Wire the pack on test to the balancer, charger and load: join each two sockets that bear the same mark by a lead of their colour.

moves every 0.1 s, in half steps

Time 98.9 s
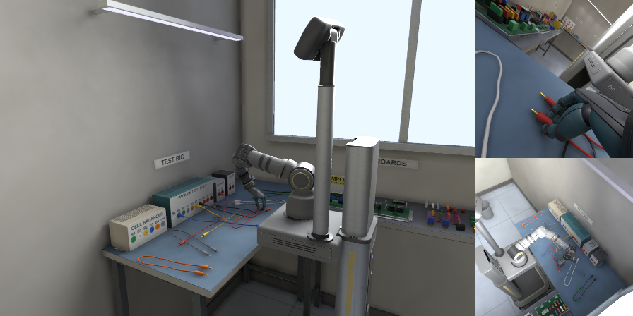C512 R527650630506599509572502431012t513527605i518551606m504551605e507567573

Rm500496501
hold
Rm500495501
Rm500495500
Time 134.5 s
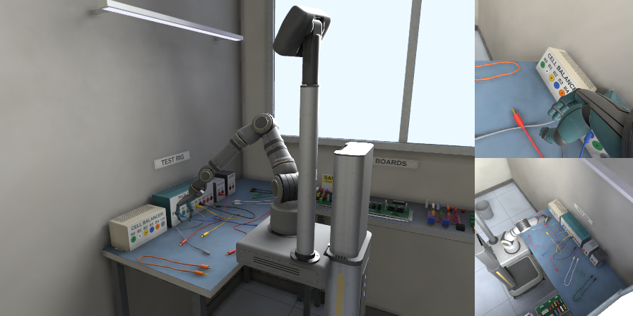C512 R442630553505599489402507516023t513522604i517557605m504557605e527533551

hold
hold
hold
hold
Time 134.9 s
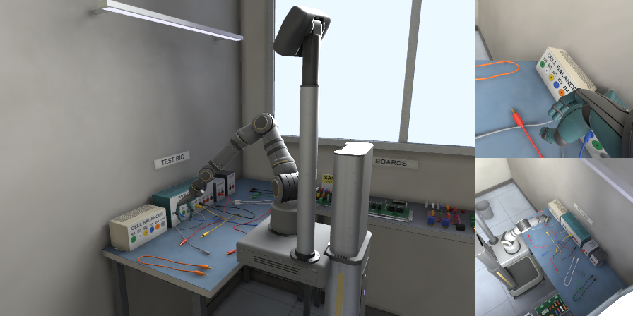C512 R442630553505599489402507516023t513522604i517557605m504557605e526533551

R509490504503492494500t500501500i500498500m500498500
R521482508504484489500t500502500i500499500m500499500
R540478515509472481500t500507499i500496499m500498499
R557482522512462476500t500499500i501500500m499500500
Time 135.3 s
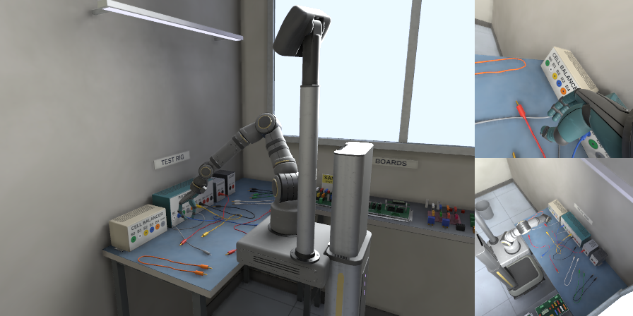C512 R447628555514599493401514506017t513525604i517555605m504555605e530533553

R568488526517454475500t500504499i500497499m500498499
R574492527519452475500t500498501i500501501m500500501
R579496526518450477500t500503500i500499500m500499500
R583496527518450479500t501508498i500495499m500498500
